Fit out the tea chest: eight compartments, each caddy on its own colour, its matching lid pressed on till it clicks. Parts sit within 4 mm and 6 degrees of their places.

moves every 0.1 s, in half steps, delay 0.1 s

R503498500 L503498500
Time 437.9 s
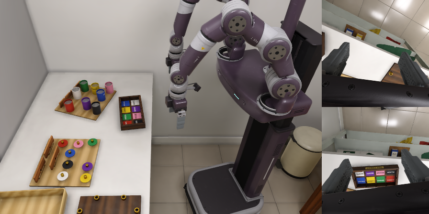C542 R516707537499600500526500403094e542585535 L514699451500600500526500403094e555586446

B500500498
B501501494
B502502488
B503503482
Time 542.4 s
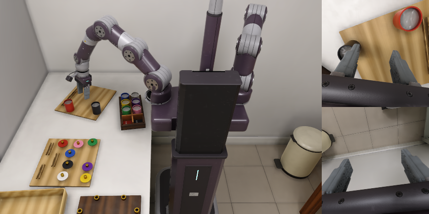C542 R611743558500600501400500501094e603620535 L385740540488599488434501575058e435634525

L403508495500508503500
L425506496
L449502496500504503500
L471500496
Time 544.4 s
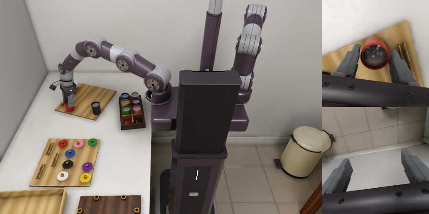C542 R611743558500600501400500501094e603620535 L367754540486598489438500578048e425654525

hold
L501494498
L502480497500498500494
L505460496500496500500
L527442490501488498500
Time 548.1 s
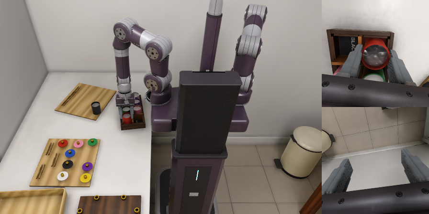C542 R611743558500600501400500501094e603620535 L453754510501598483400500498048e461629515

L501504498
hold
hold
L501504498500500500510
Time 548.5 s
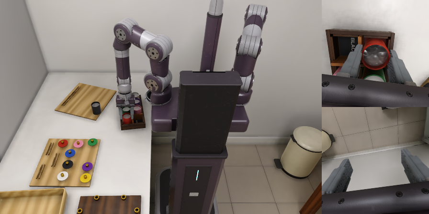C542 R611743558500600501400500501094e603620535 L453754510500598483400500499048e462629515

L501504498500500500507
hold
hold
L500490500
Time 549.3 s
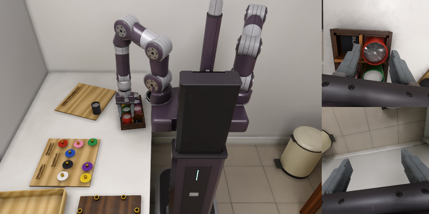C542 R611743558500600501400500501094e603620535 L452746510500599483400500499055e463621514

L448446525493496500500
L425462537491494499500
L413474544490492498500
L410484544490492498500
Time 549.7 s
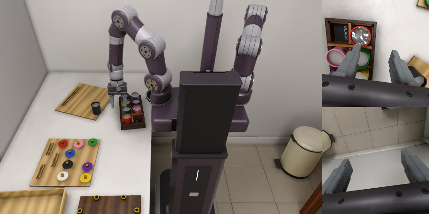C542 R611743558500600501400500501094e603620535 L441738516501598478400500495055e460616516

L410490544490494500500
L410498544492494501503
L411506543492492501500
L418514540492494501500
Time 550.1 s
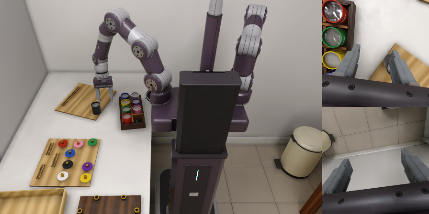C542 R611743558500600501400500501094e603620535 L419736527504595470401501489058e449624524

L433520533492496501500
L449520523494496501500
L467514516
L483508507
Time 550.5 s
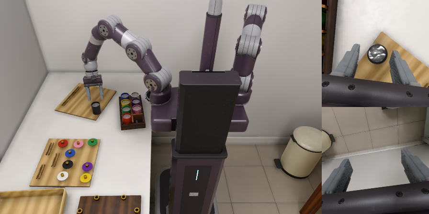C542 R611743558500600501400500501094e603620535 L408740533506594466401501486058e441633529

L494502501500500503500
hold
L501498498
hold
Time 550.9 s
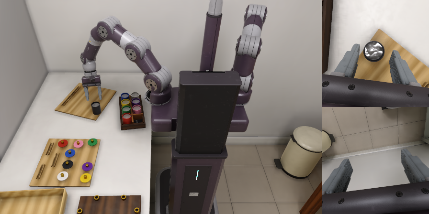C542 R611743558500600501400500501094e603620535 L407741534505594466401500486058e441634529

L501506498
L501520498
L501534498
L501544498
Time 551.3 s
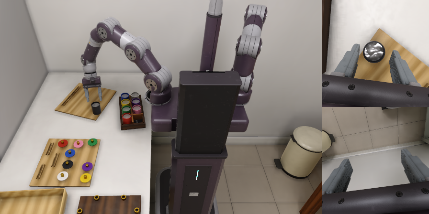C542 R611743558500600501400500501094e603620535 L407745534505594466401500486058e439637530

L504544498
L501534498
L501518498
hold
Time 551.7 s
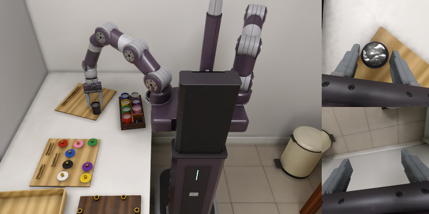C542 R611743558500600501400500501094e603620535 L407753534505594466401500486058e437642532

hold
hold
L501498498500500500486
hold
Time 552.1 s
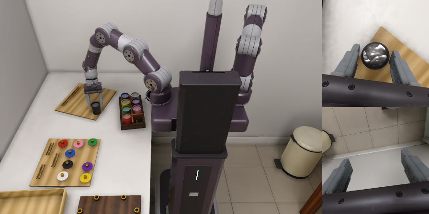C542 R611743558500600501400500501094e603620535 L407753533505594466401500486048e437642532

hold
hold
L501490498500500500494
L503472500500498500500
L519456494502490501500
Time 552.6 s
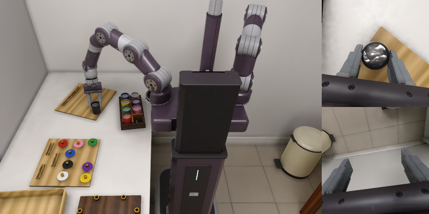C542 R611743558500600501400500501094e603620535 L407751534505594466401500485048e438640531

L543448484502480501500
L570446474502472501500
L586450468502466501500
L597454466503464500500
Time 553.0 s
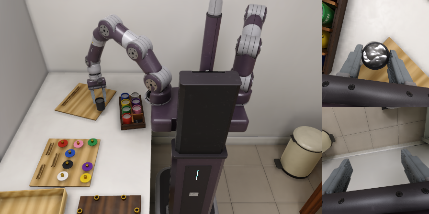C542 R611743558500600501400500501094e603620535 L417742530508595469405499470048e443631528

L601458464501464498500
L601464464500464497500
L604470463500462497500
L605480462500462497500
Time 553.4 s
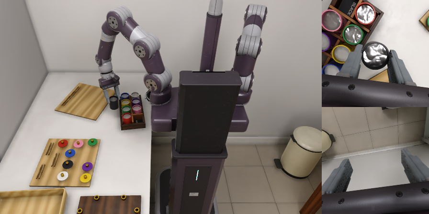C542 R611743558500600501400500501094e603620535 L441733521517595474418499443048e457617520

L604488463498464496500
L599498464498466496500
L585508469498472496500
L566512476498478496500
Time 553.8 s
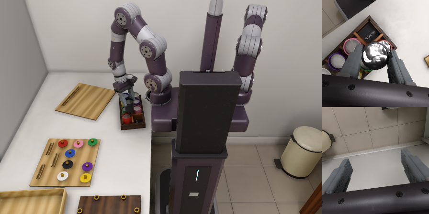C542 R611743558500600501400500501094e603620535 L461733514524594478434499425048e465613515

L546512483500484497500
L526508491500490497500
L511504495
L504500498500498500500
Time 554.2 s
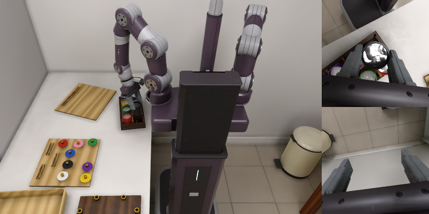C542 R611743558500600501400500501094e603620535 L468735512528594479440500420048e465614515

hold
hold
L500516500
L500532500
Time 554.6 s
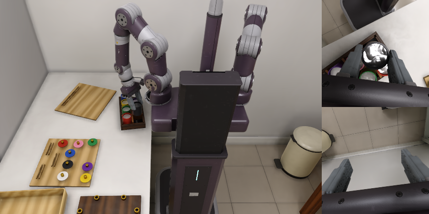C542 R611743558500600501400500501094e603620535 L468736512528594479440500420048e463615516

L500536500
L500536500
L500532500
L501528498
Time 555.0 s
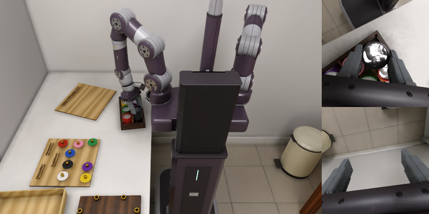C542 R611743558500600501400500501094e603620535 L468745512528594479440500420048e457622520

L501534498
L501542498
L500536500
L500524500
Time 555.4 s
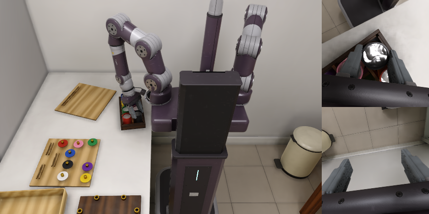C542 R611743558500600501400500501094e603620535 L468752512528594479440500420048e452628523

L503512500
hold
hold
hold
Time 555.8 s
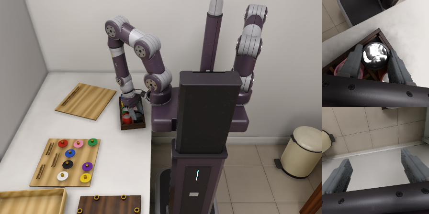C542 R611743558500600501400500501094e603620535 L468754512527594479440500420048e451631525

L501504498502500501510
L501504498502500501507
hold
L500498500
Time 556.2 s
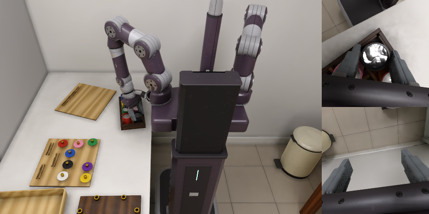C542 R611743558500600501400500501094e603620535 L468755512527594479440500420055e450631525

L500494500
L500482500
L500468500
L500448497
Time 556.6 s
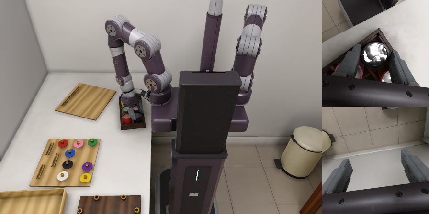C542 R611743558500600501400500501094e603620535 L468752512527594480440500420055e451630524

L495434494500500503500
L470436476506500509500
L444448458511500515500
L428464447513500516500
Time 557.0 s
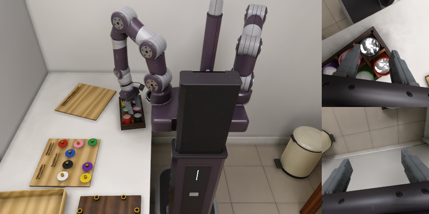C542 R611743558500600500400500501094e603620535 L461738508521597485440500420055e461615511

L420476444512500518500
L415480443513500519500
L420482444512500518500
L431482449510500517500
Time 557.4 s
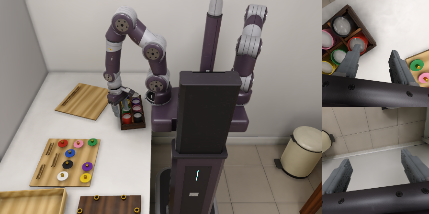C542 R611743558500600501400500501094e603620535 L444734496509600495440501420055e462611497

L444484458507500515500
L457488470505500511500e493494478
L472492480503500507500
L485496490501500506500
